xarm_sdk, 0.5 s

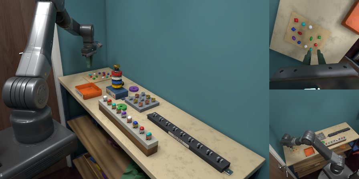R 601 300 88, -1 -1 -100, -95 -30 1, 21. Base. Camera -222 -729 541, 71 56 -43, 63 -78 3
arm.set_servo_cartesian([600.9, 300.1, 87.9, 179.5, -0.4, -72.7])
arm.set_gripper_position(162)
base.move(0.0, 0.0, 0.0)

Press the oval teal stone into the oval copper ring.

arm.set_servo_cartesian([608.6, 315.0, 72.0, 179.8, -0.1, -73.2])
base.move(-0.1, -0.1, 0.0)
